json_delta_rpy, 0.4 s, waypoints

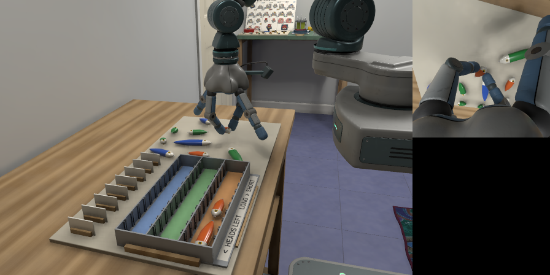R 426 17 56, 0 0 -100, 57 82 0, 14, tips 0 -17 157, 120 0 142, 0 16 157, -119 0 143. Base. Camera 235 796 370, 28 -88 -39, -96 -29 -4

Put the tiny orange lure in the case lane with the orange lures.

{"arm": {"position": {"x": 57.3, "y": -53.5, "z": 4.5}, "rotation": {"roll": 0.1, "pitch": 0.0, "yaw": -33.2}, "grip": 0.07, "thumb": {"thumb_x": 0.0, "thumb_y": 1.2, "thumb_z": -0.6}, "index": {"index_x": -1.8, "index_y": 0.0, "index_z": 0.7}, "middle": {"middle_x": 0.0, "middle_y": -1.7, "middle_z": -0.4}, "ring": {"ring_x": 0.8, "ring_y": 0.0, "ring_z": 0.6}}, "base": {"forward": 0.1, "left": 0.0, "turn_left": 0.0}}
